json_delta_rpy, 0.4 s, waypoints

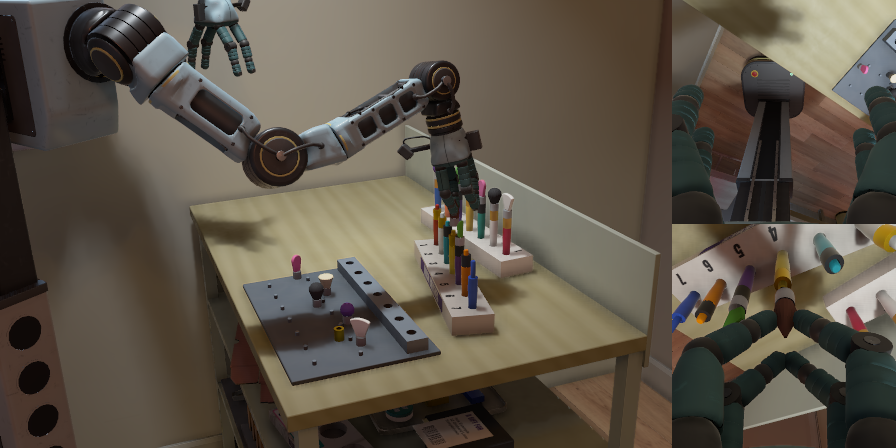R 480 -578 170, 9 -22 -97, 93 36 1, 9, tips 18 -11 131, 19 13 131, -19 6 130, -19 -5 130. L 406 -70 390, 0 0 -100, 0 -100 0, 112, tips 19 66 131, 19 -66 131, -19 -66 131, -19 66 131. Base. Camera -635 -1209 610, 72 60 -35, 62 -78 -5

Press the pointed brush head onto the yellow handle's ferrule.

{"right": {"position": {"x": -1.3, "y": 0.8, "z": -4.8}, "rotation": {"roll": -0.2, "pitch": 0.5, "yaw": 0.0}, "grip": 0.00, "thumb": {"thumb_x": 0.0, "thumb_y": 8.9, "thumb_z": -3.3}, "index": {"index_x": 0.0, "index_y": -14.5, "index_z": -5.9}, "middle": {"middle_x": 0.0, "middle_y": -12.1, "middle_z": -6.1}, "ring": {"ring_x": 0.0, "ring_y": 13.7, "ring_z": -6.8}}, "left": {"position": {"x": 0.2, "y": -0.1, "z": -0.2}, "rotation": {"roll": 0.0, "pitch": 0.1, "yaw": 0.0}}}
